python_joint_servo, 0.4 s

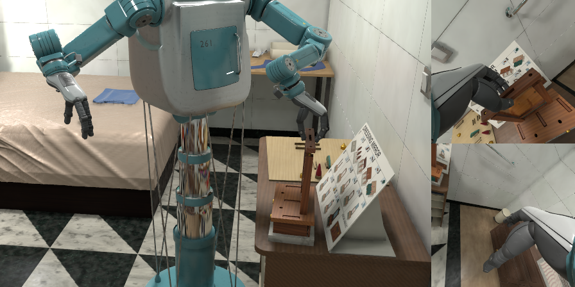R joints -43 33 71 123 76 -84 -21, 189 -540 395, -1 1 -100, 100 -1 -1, 96, tips 15 -12 123, 21 106 124, 4 106 125. L joints 66 12 -88 89 33 -101 114, 477 59 304, 0 -3 -100, -78 -63 1, 22, tips 16 -28 124, 24 -64 125, 6 -64 126. Torso joints 554. Base. Camera 1310 -1065 832, -69 62 -38, 66 75 1
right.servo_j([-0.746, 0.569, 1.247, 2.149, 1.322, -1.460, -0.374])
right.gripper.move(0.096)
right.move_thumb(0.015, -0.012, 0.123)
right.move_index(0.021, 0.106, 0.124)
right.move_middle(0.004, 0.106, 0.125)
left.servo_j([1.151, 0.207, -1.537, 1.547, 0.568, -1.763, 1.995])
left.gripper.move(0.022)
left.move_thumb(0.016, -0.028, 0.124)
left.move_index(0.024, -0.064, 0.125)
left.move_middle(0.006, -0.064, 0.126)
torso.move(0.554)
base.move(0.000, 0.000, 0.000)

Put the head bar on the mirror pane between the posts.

left.servo_j([1.152, 0.194, -1.541, 1.524, 0.573, -1.767, 1.983])
left.gripper.move(0.007)
left.move_thumb(0.017, -0.038, 0.122)
left.move_index(0.023, -0.060, 0.124)
left.move_middle(0.006, -0.058, 0.123)
